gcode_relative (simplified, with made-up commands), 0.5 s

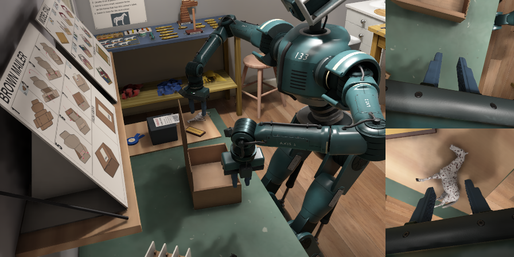R 329 -393 47, 0 0 -100, 59 -81 0, 50. L 453 257 160, -6 -25 -97, -97 24 0, 26. Base. Camera 850 1035 884, -28 -81 -52, -93 37 -9

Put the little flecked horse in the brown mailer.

T1 G91 G1 X-0.9 Y0.6 Z-17.6
